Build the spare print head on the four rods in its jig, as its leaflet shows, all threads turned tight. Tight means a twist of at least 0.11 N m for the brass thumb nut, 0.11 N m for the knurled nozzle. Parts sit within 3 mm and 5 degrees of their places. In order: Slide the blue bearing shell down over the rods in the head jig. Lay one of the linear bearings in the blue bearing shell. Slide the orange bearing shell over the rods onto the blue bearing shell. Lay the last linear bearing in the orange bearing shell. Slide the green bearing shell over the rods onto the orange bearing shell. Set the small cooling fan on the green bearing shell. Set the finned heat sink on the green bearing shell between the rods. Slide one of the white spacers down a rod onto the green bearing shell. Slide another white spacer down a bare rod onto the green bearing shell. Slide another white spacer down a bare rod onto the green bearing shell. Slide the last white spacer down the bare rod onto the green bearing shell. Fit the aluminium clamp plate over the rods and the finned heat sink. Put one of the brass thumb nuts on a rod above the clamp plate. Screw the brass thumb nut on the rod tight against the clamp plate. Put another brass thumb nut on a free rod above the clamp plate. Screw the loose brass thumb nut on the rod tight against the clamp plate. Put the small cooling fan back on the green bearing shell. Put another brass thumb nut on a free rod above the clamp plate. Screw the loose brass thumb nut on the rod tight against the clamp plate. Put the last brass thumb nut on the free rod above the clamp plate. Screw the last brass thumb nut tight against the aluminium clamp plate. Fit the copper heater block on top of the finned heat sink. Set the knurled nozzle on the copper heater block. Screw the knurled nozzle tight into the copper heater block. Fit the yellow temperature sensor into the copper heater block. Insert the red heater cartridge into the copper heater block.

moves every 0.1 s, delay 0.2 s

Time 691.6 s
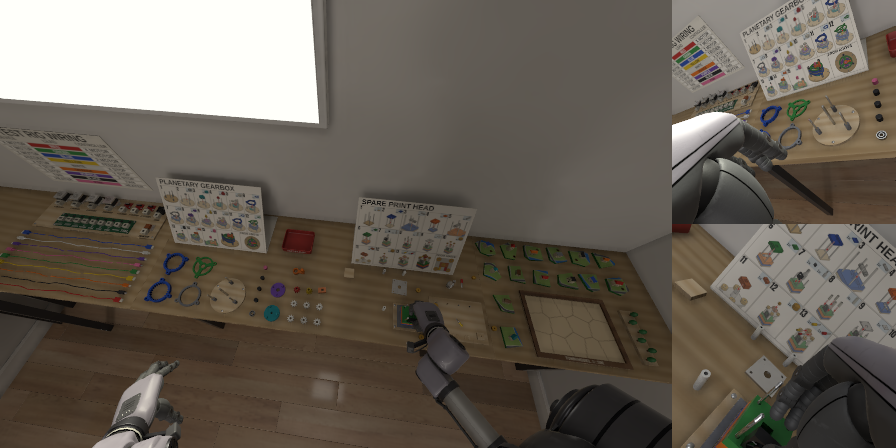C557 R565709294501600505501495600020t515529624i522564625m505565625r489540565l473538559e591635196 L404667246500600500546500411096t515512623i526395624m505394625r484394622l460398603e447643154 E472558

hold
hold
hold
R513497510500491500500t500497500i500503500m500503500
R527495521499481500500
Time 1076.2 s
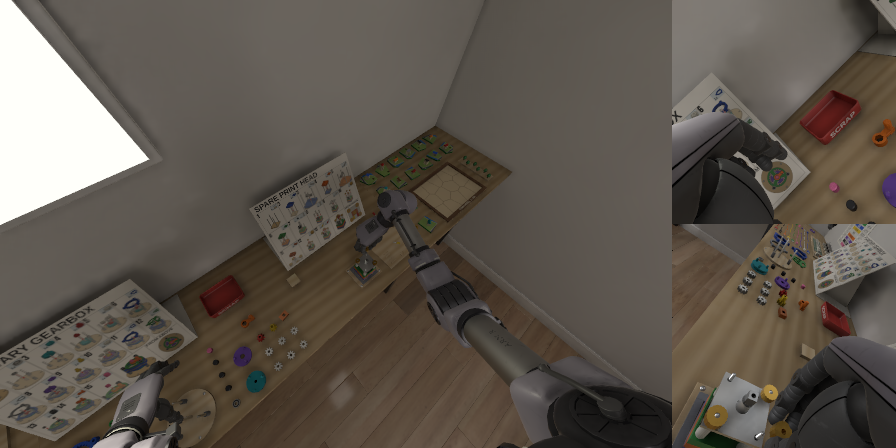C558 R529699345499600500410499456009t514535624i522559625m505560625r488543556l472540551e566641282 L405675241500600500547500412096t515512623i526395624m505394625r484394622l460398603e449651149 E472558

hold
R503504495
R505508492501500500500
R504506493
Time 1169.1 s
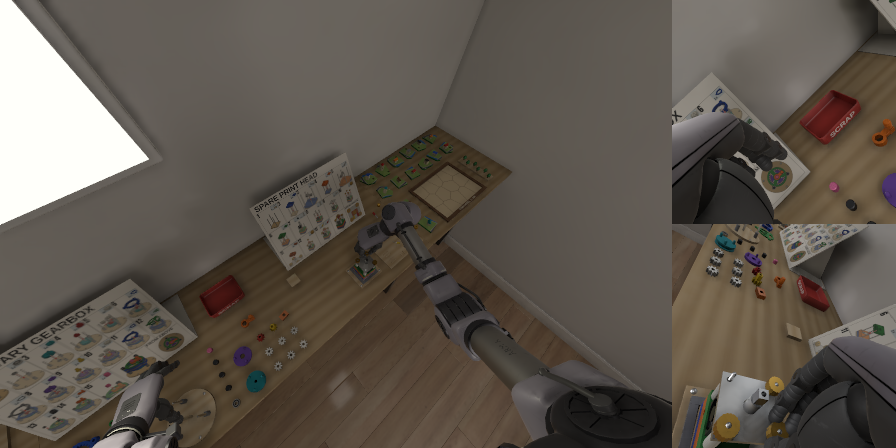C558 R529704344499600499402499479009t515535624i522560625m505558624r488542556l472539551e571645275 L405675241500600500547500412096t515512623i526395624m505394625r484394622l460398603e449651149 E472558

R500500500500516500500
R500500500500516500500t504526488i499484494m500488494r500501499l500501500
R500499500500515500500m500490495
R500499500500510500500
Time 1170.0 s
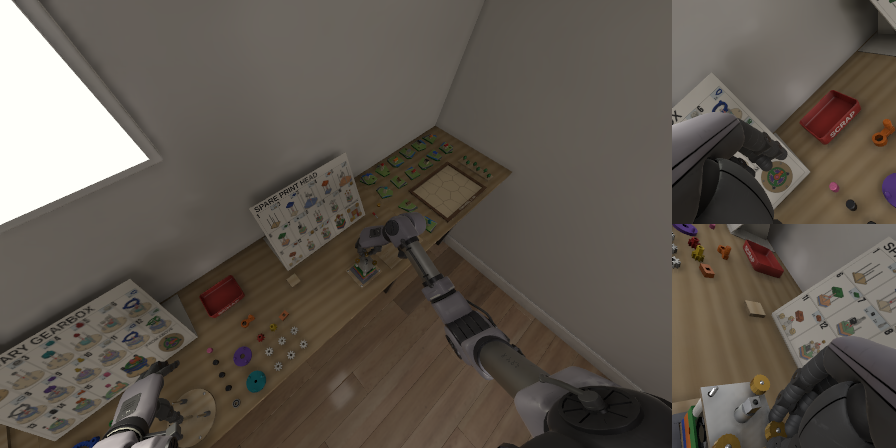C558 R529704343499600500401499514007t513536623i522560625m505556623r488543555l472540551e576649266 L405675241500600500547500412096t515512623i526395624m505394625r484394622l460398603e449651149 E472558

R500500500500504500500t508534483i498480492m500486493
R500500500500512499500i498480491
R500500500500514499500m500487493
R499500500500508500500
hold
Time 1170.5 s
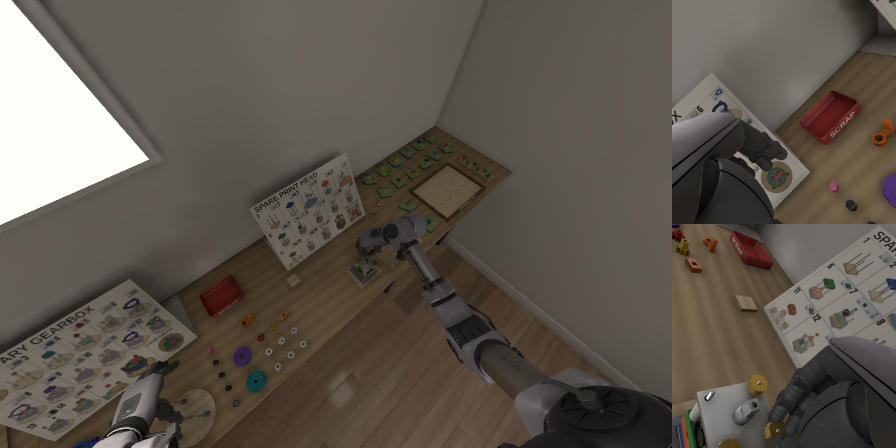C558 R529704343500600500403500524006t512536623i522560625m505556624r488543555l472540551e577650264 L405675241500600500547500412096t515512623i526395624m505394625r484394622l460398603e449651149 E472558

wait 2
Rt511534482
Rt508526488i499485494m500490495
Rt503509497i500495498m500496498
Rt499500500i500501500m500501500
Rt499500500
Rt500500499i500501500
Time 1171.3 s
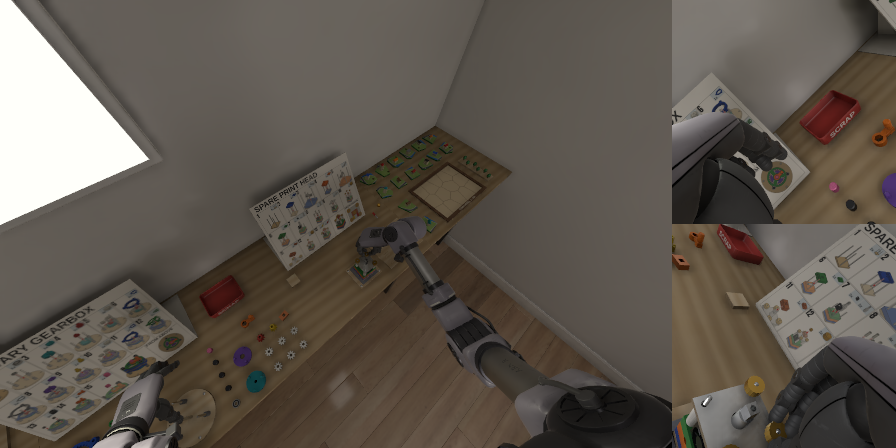C558 R529704344499600500404499528008t512535623i522560625m505556624r488543555l472540551e577651263 L405675241500600500547500412096t515512623i526395624m505394625r484394622l460398603e449651149 E472558

Rm500501500
Rt501498500i500503500m500503500
Rt502495500i501505500m500507500r500499503l500499502
Rt503495501i500505500m500507501r500499505l500499504
Ri500502500m500504501r500499506l500499504
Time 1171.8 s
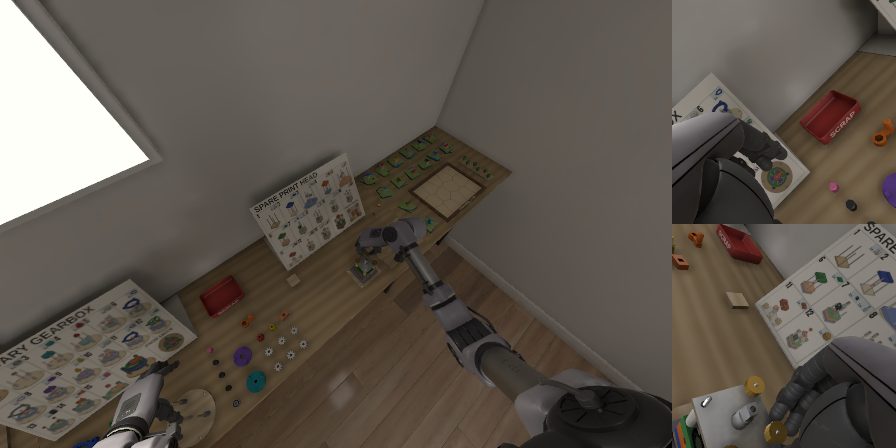C558 R529704344499600500404500528014t511532623i522563625m505560624r488543555l472540551e577651262 L405675241500600500547500412096t515512623i526395624m505394625r484394622l460398603e449651149 E472558

Rt502499501i500499500r500499506l500499505
Rr500499505l500499504
Rl500499503
Rr500499502l500499502
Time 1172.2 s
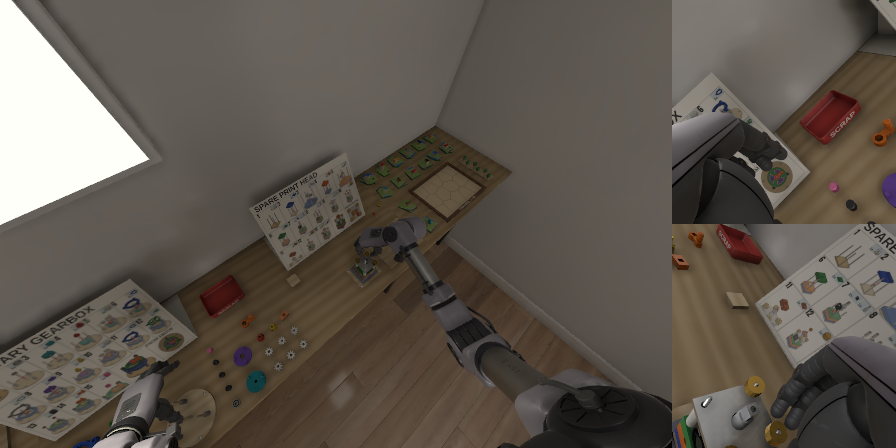C558 R529704343499600500404500528023t514528624i522566625m505565625r489541563l473538557e577651262 L405675241500600500547500412096t515512623i526395624m505394625r484394622l460398603e449651149 E472558

hold
R500499500500496500500
R500498500500478500500
R500497500500459500500
R500498502500450500500
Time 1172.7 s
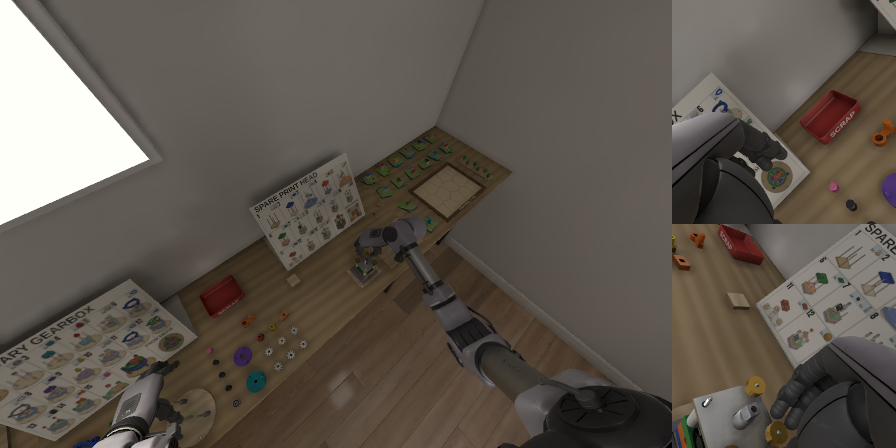C558 R529704343499600500403499526022t515528624i522565625m505565625r489540566l473537559e577651263 L405675240500600500547500412096t515512623i526395624m505394625r484394622l460398603e449651149 E472558

R501501502500451500500
R500501500499468501500
R500500499499488500500
hold
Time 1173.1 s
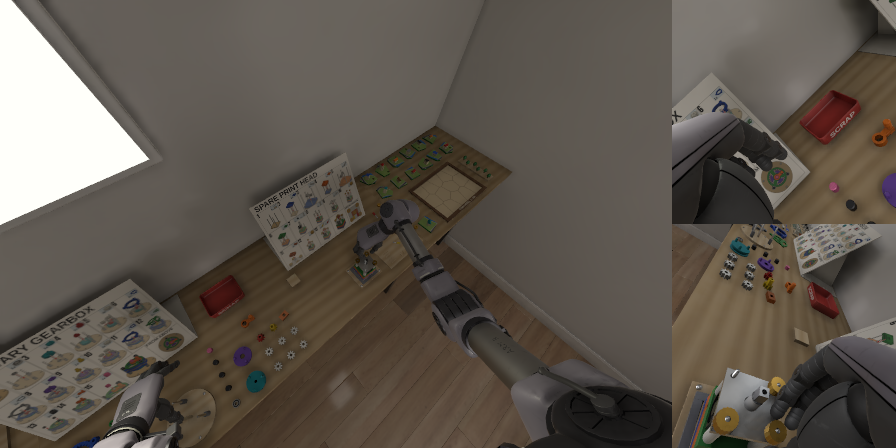C558 R529704344500600500407500462022t515528624i522565625m505565625r489540566l473537559e567643279 L405675241500600500547500412096t515512623i526395624m505394625r484394622l460398603e449651149 E472558

hold
hold
Rt500504500i500498500m500497500
Rt500505500i500496500m500496500
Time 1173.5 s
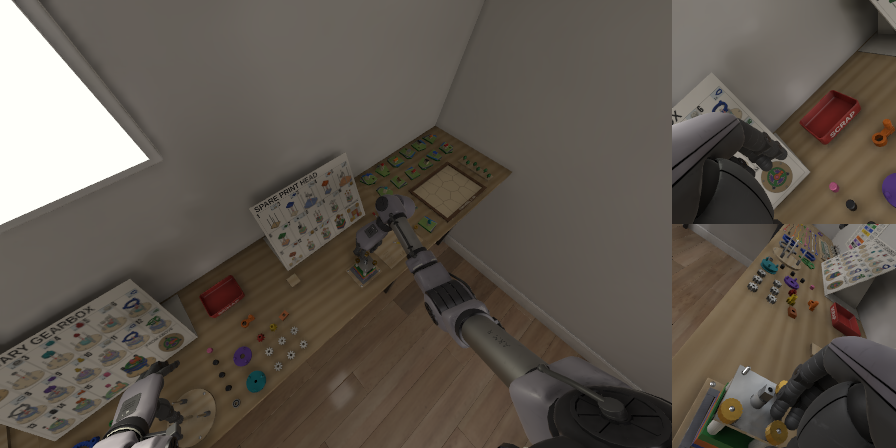C558 R529704344500600500412499453022t515528624i522565625m505565625r489540566l473537559e565641282 L405675241500600500547500412096t515512623i526395624m505394625r484394622l460398603e449651149 E472558

Rt500505500m500495500
Rt500505500i500496500m500495500
Rt500505500i500498500m500495500
Rt500501500i500499500m500499500
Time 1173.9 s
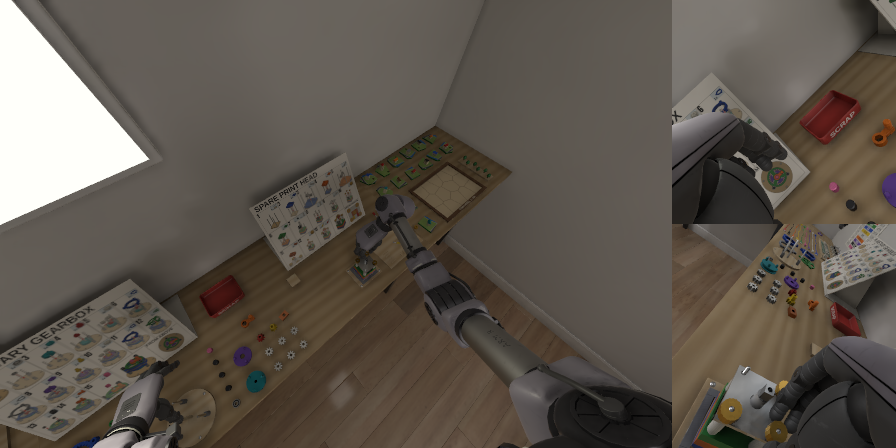C558 R529704344500600499412499453014t515533624i522562625m505561625r489540566l473537559e565641282 L405675241500600500547500412096t515512623i526395624m505394625r484394622l460398603e449651149 E472558

Rt502515495i499493498m500494497r500500499l500500499
Rt504529487i499486495m500487493r500500497l500500497
Rt505537480i498481492m500483490
Rt505535481r500500497l500500497
Rt506535482i498479491m500482491r500500497
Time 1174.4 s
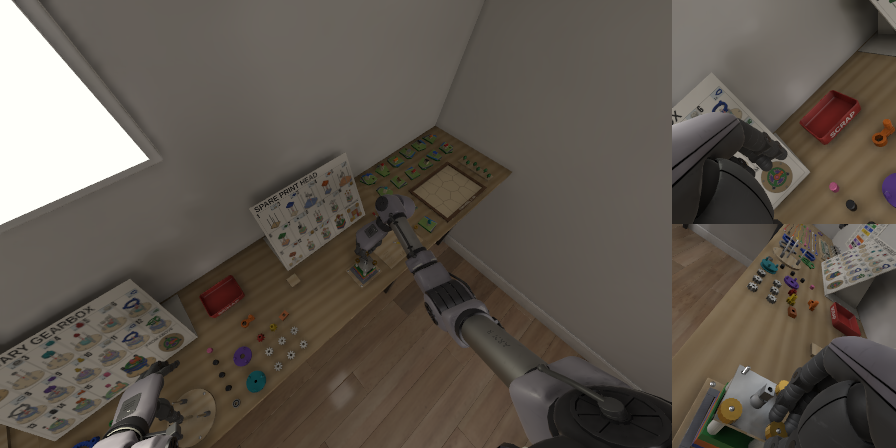C558 R529704344500600499412499453008t514536624i522561625m505558625r489540565l473537558e565641282 L405675241500600500547500412096t515512623i526395624m505394625r484394622l460398603e449651149 E472558

Rr500500497l500500498
Rm500483491r500500497l500500498
hold
Rt507535481r500501497l500501498
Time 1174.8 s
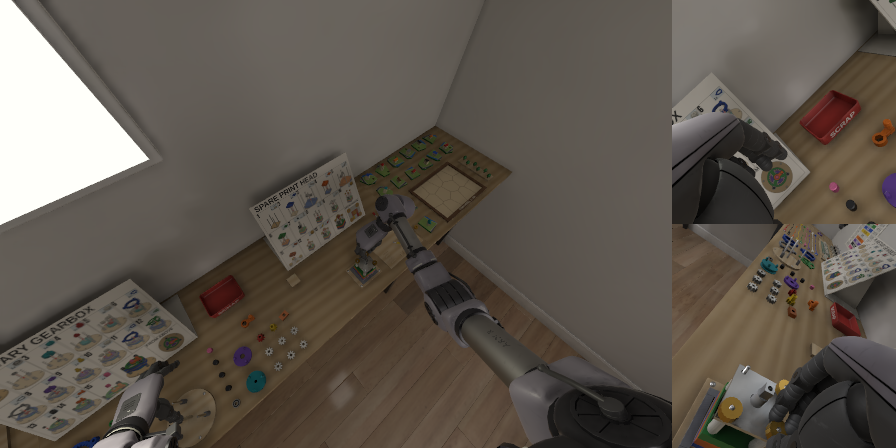C558 R529704344500600499412499453007t513537624i522561625m505557625r489540561l473537555e565641282 L405675241500600500547500412096t515512623i526395624m505394625r484394622l460398603e449651149 E472558

hold
hold
Rr500501499l500501499
hold
hold
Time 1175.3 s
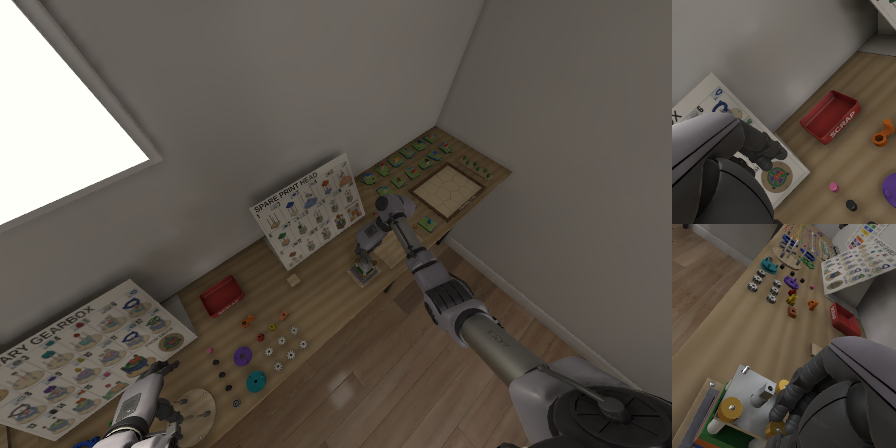C558 R529704344500600499412499453007t514537624i522561625m505557625r488541556l473539552e565641282 L405675241500600500547500412096t515512623i526395624m505394625r484394622l460398603e449651149 E472558

R500501499t508535481r500501499l500501499
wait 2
R500501499500507500500
R500501499500514500500
R500501498500516500500
R500501499500515500500
R500501499500510500500
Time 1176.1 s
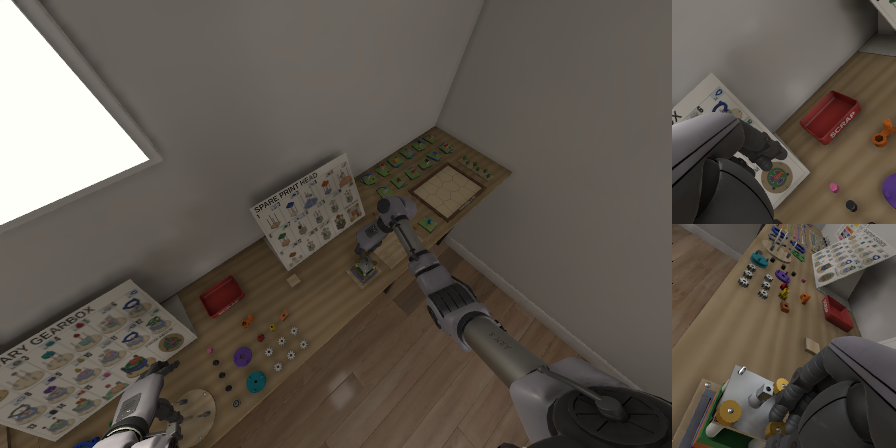C558 R529704344500600499408499461007t514537624i522561625m505557625r488543555l472540551e567643279 L405675241500600500547500412096t515512623i526395624m505394625r484394622l460398603e449651149 E472558

hold
hold
hold
R500501499500504500500t512536481
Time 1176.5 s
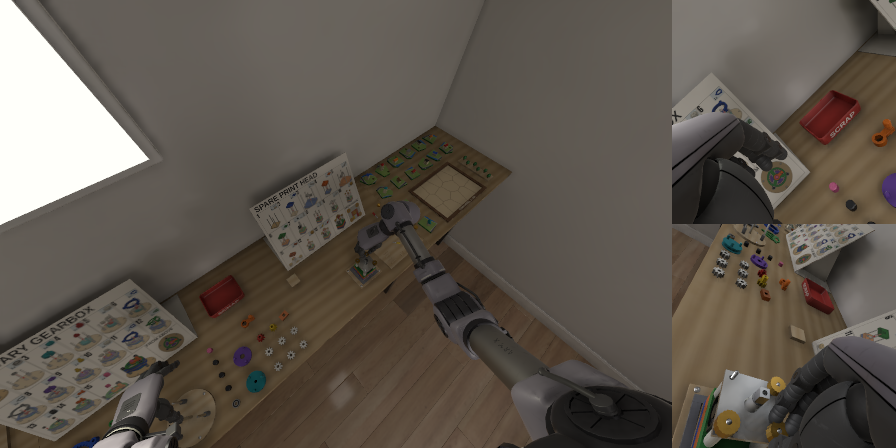C558 R529704343500600499403499475007t511537624i522560625m505558625r488543555l472540551e570645276 L405675241500600500547500412096t515512623i526395624m505394625r484394622l460398603e449651149 E472558

R500501499500506500500
hold
R500501499500502500500
hold
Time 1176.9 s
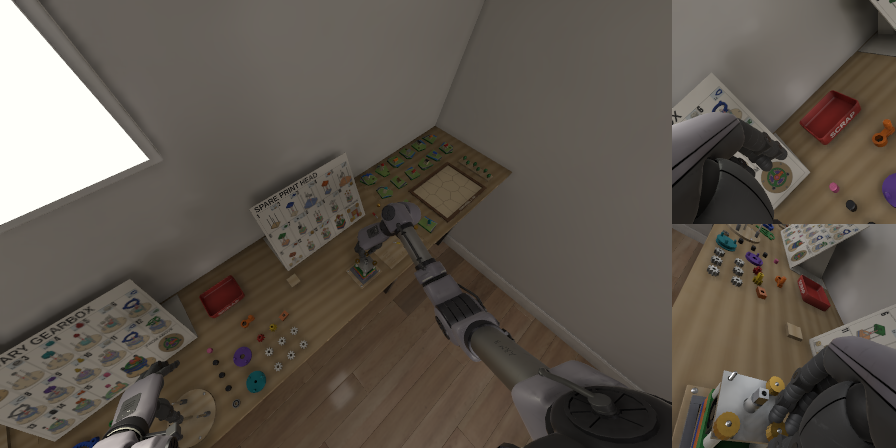C558 R529704343499600499402499479007t512537624i522560625m505558625r488543555l472540551e571646275 L405675241500600500547500412096t515512623i526395624m505394625r484394622l460398603e449651149 E472558

hold
Rt506520493i499490497m500491496
Rt501500500i500499500m500499500
Rt500499500i500501500m500501500
hold
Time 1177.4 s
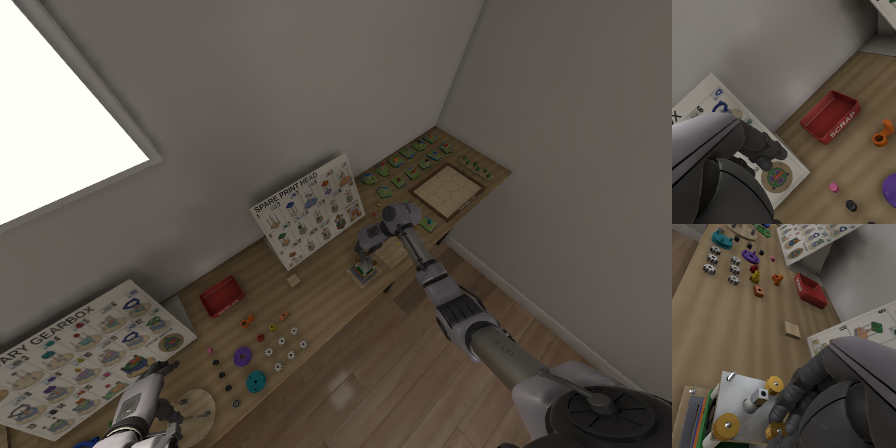C558 R529704343499600500402499480008t512536624i522560625m505558625r488543555l472540551e571646274 L405675241500600500547500412096t515512623i526395624m505394625r484394622l460398603e449651149 E472558

R500501500i500501500m500501500
Rt501500500i500501500m500501500
Rt501496500i500505500m500504500r500500501
Rt503493500i501507500m500506500r500498505l500499504
Ri501507500r500499505
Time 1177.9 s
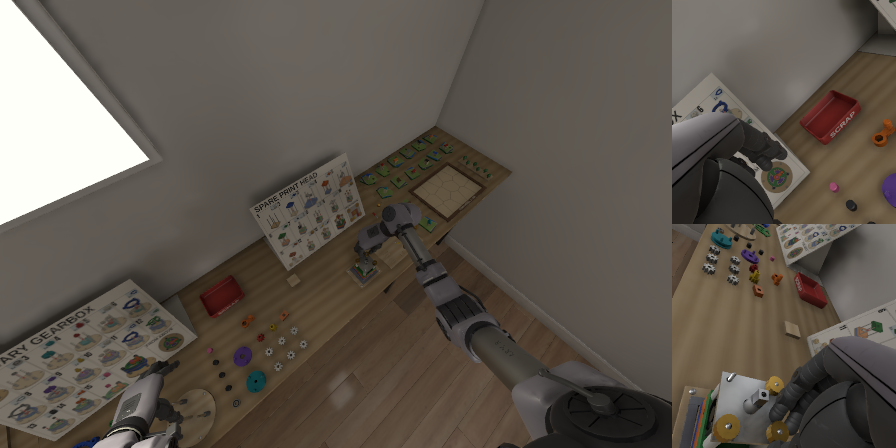C558 R529704343499600499402499480012t512534624i522562625m505560625r488543555l472540551e571646274 L405675241500600500547500412096t515512623i526395624m505394625r484394622l460398603e449651149 E472558

Rt502498500i501506500m500502500r500499505l500499505
Rr500499505l500499504
Rm500499500r500499505l500499504
Rt500501500
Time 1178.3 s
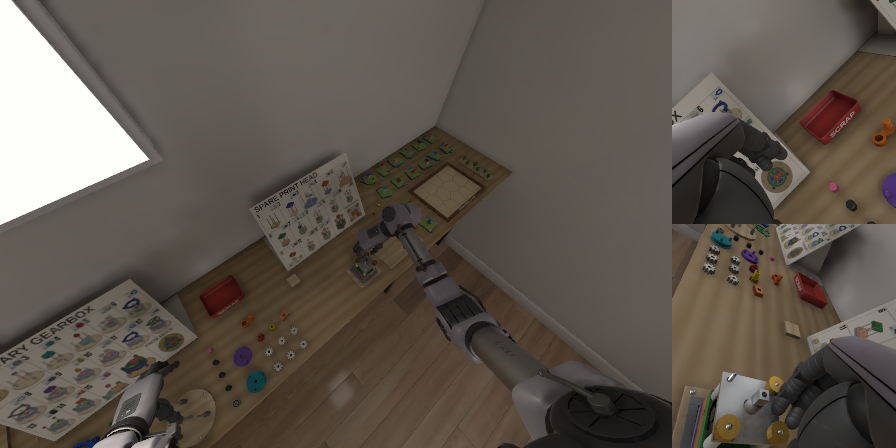C558 R529704343499600499402499480025t514527624i523570625m505566625r488541561l473539555e571646274 L405675241500600500547500412096t515512623i526395624m505394625r484394622l460398603e449651149 E472558

Ri500499500
Ri500498500
R500498500i500497500
R500496500
R500494500i500498500
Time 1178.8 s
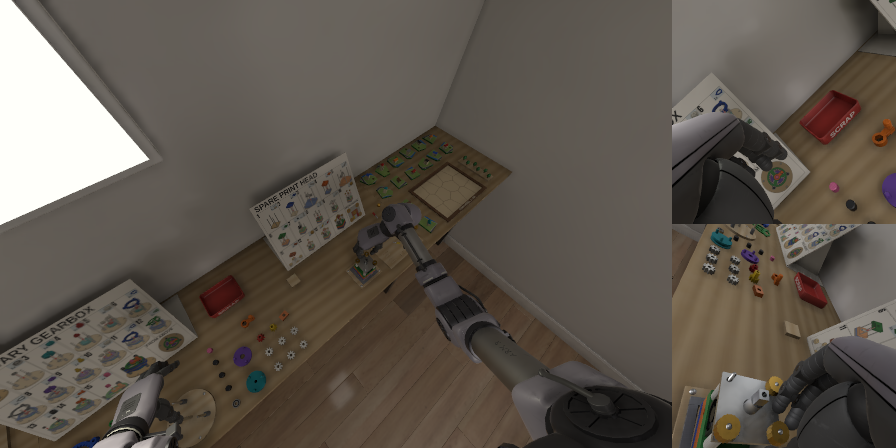C558 R529704343499600499402499480024t515528624i523570625m505565625r489540566l473538559e571646274 L405675241500600500547500412096t515512623i526395624m505394625r484394622l460398603e449651149 E472558

R500491500i500498500
R500489500i500498500
R500489500i500498500
R501492500
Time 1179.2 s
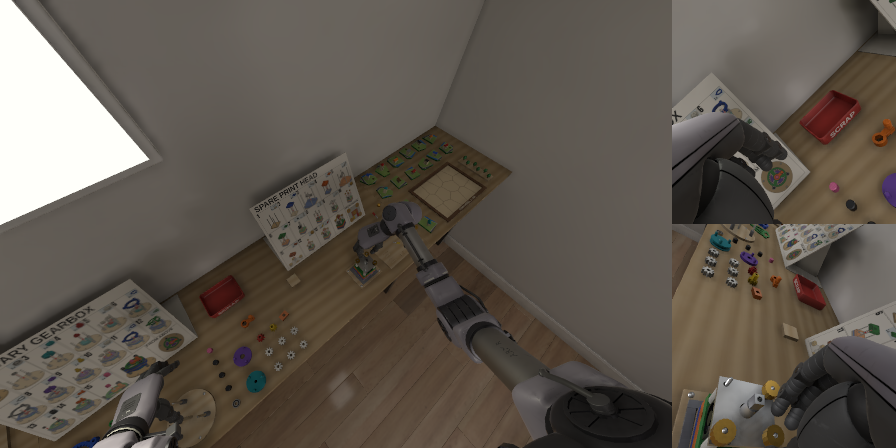C558 R529702343499600499402499480023t515528624i522567625m505565625r489540566l473538559e572646274 L405675241500600500547500412096t515512623i526395624m505394625r484394622l460398603e449651149 E472558

hold
hold
hold
R515493501500505500500t500498500i500502500m500502500
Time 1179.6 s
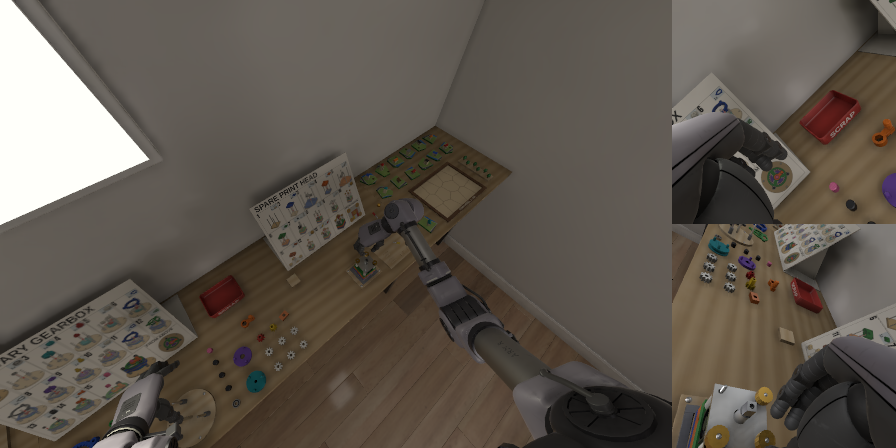C558 R530698343500600499402499480022t515528624i522566625m505565625r489540566l473538559e573646274 L405675241500600500547500412096t515512623i526395624m505394625r484394622l460398603e449651149 E472558

R533488501500510500500
R551493501500515500500m500502500
R560500501500518500500
R564506501500519500500
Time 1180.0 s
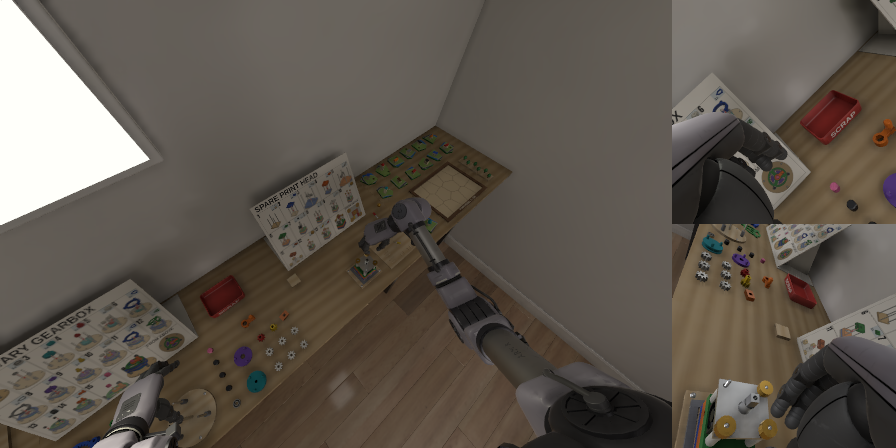C558 R534696343500600500401499485024t515528624i522567625m505566625r489540566l473538559e581645273 L405675241500600500547500412096t515512623i526395624m505394625r484394622l460398603e449651149 E472558

R563508501500519500500
R562509501500519500500
R562510502500519500500
R564512502500520500500
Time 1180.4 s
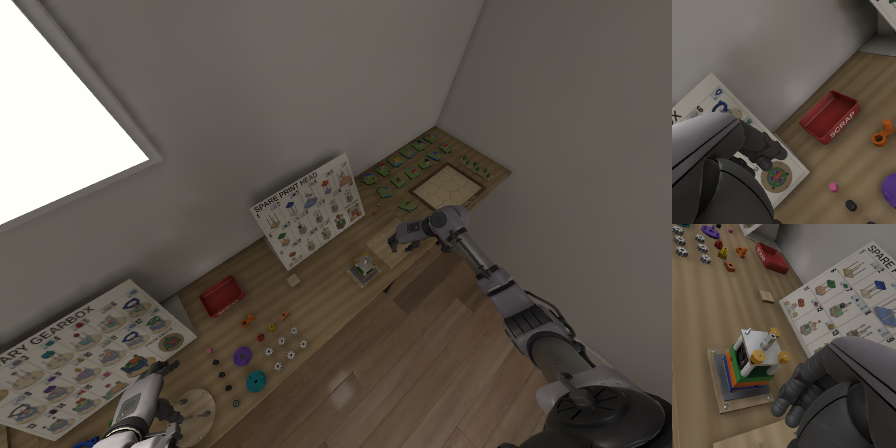C558 R559697344500600500401500511026t515527624i522567625m505567625r489540566l473538559e608637266 L405675241500600500547500411096t515512623i526395624m505394625r484394622l460398603e449651148 E472558

R562512501500519500500
R562513501500519500500
R563513502501519500500
R563514501501519500500
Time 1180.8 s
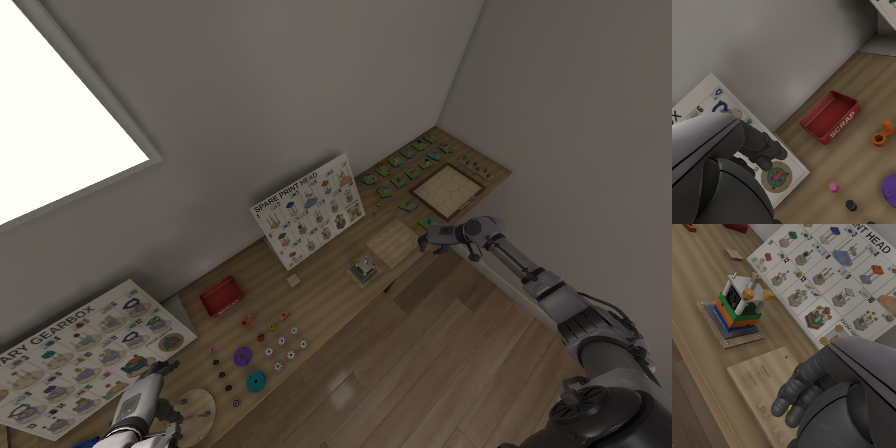C558 R589702344499600499409500543026t515527624i522567625m505567625r489540566l473538559e624624262 L405675241500600500547500412096t515512623i526395624m505394625r484394622l460398603e449651148 E472558

R561514501500519499500
R555513501500517499500
R547511501500515500500
R536509501500511500500
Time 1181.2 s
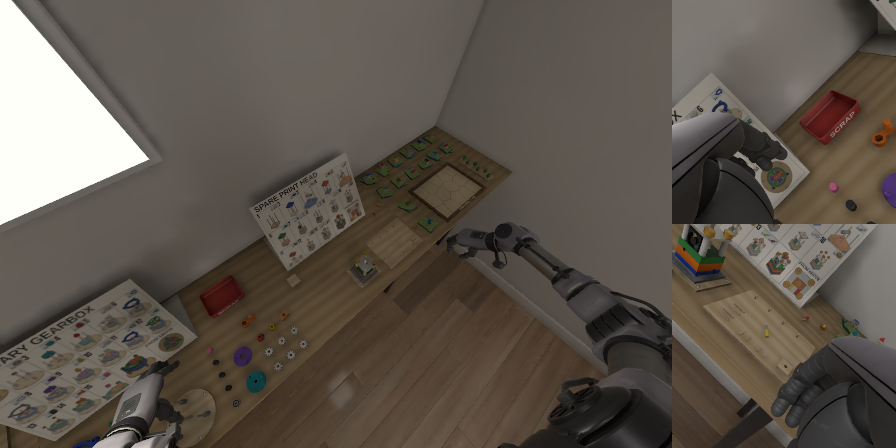C558 R616708345499600500425500566026t515527624i522567625m505567625r489540566l473538559e630617262 L405675241500600500547500412096t515512623i526395624m505394625r484394622l460398603e449651149 E472558

R525507501500508499500
R513504501
R504501500
hold
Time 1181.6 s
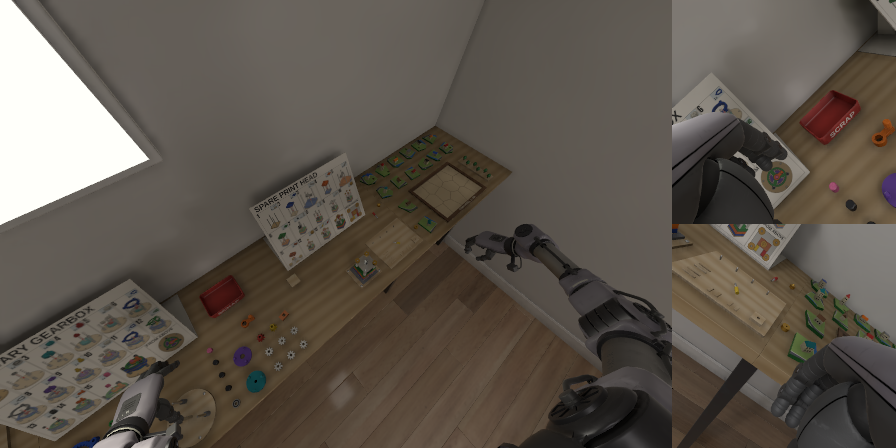C558 R632711345499600500437499578026t515527624i522567625m505567625r489540566l473538559e628618265 L405675241500600500547500412096t515512623i526395624m505394625r484394622l460398603e449651149 E472558

hold
B500500501
B502497510
B507492526
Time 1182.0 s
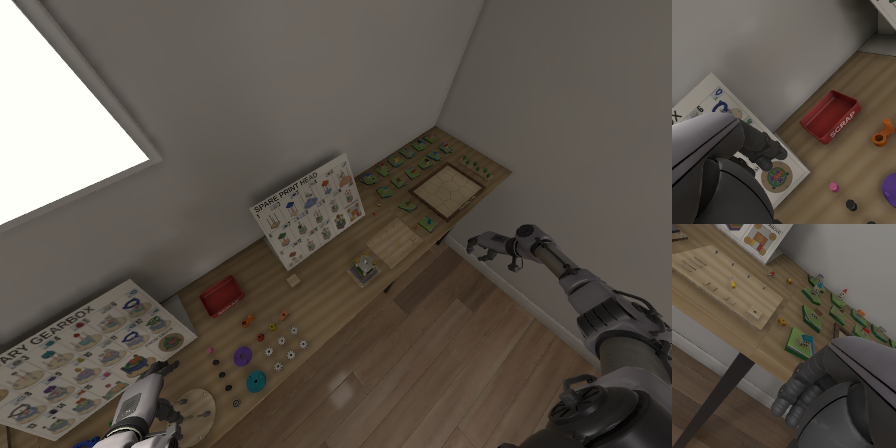C558 R634712345500600500439500579026t515527624i522567625m505567625r489540566l473538559e628618265 L405675241500600500547500412096t515512623i526395624m505394625r484394622l460398603e449651149 E472558

B511486544
B515482557
B516481562
B516481561
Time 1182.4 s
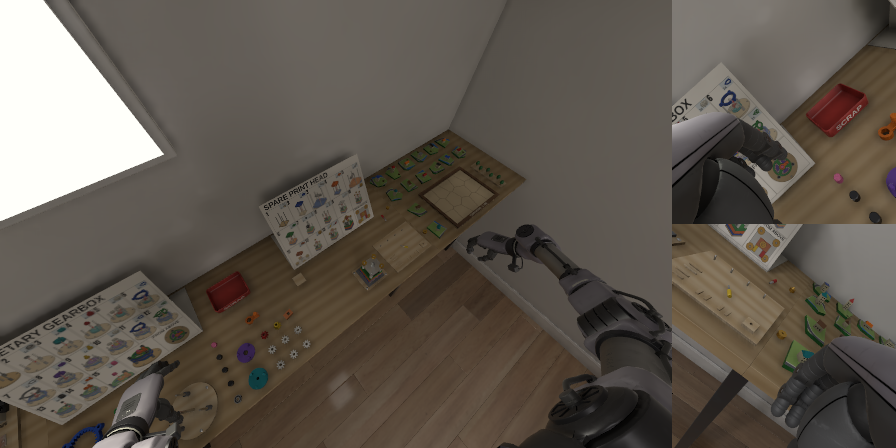C558 R628710351500600500437500578026t515527624i522567625m505567625r489540566l473538559e624616271 L402673242500600500548500412096t515512623i526395624m505394625r484394622l460398603e448649151 E472558

B513483554
B510487541
B506493524
hold
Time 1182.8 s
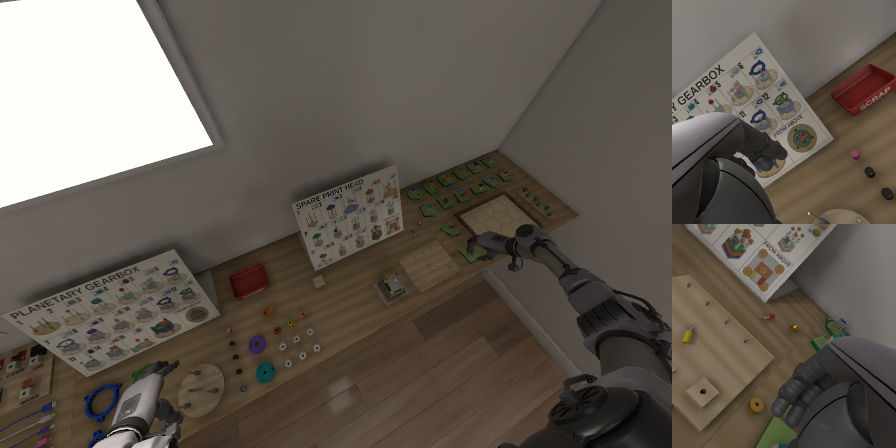C558 R635713344500600500439500579026t515527624i522567625m505567625r489540566l473538559e628620267 L406676241500600500546500411096t515512623i526395624m505394625r484394622l460398603e450652148 E472558

hold
hold
hold
hold
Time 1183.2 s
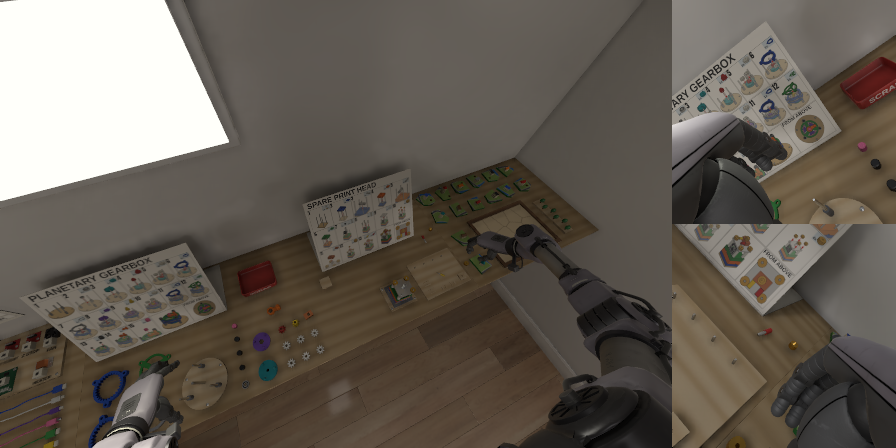C558 R634710347500600500439500579026t515527624i522567625m505567625r489540566l473538559e628617266 L405673242500600500546500411096t515512623i526395624m505394625r484394622l460398603e449649150 E472558

hold
R498507500
R497513501
R497511500
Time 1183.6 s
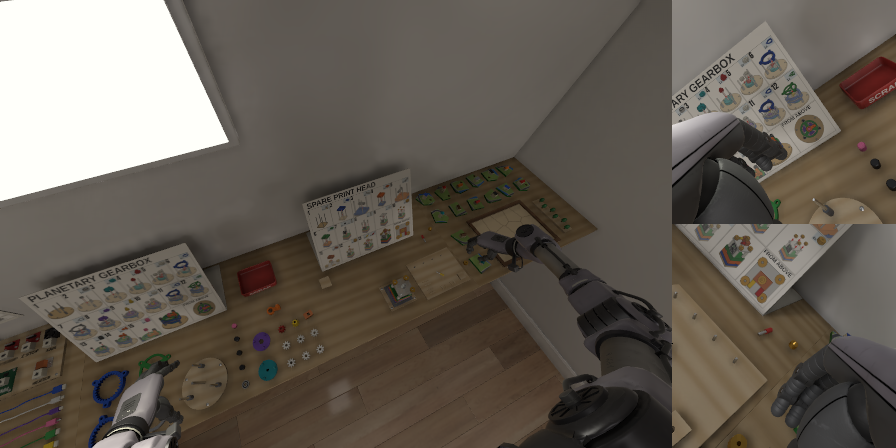C558 R634710347500600500439500579026t515527624i522567625m505567625r489540566l473538559e628617266 L405673242500600500546500411096t515512623i526395624m505394625r484394622l460398603e449649150 E472558

hold
R501500500
hold
R499503500
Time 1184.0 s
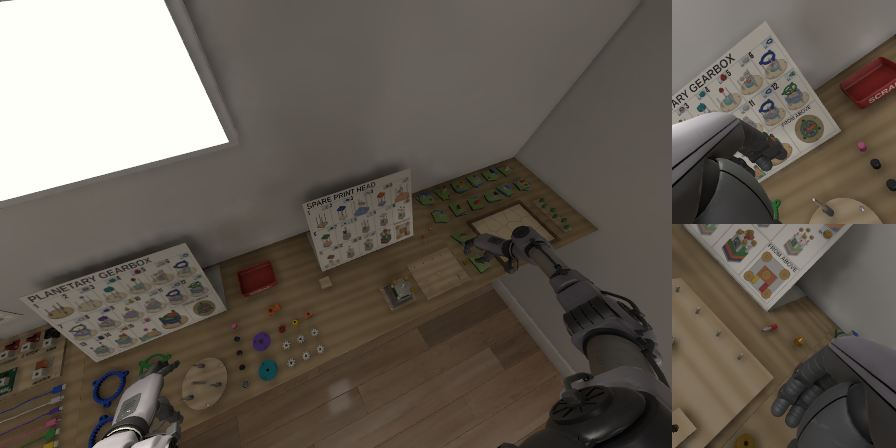C558 R633714347500600500439500579026t515527624i522567625m505567625r489540566l473538559e624620268 L405673242500600500546500411096t515512623i526395624m505394625r484394622l460398603e449649150 E472558

R498519496
R496535492
R493529493
hold
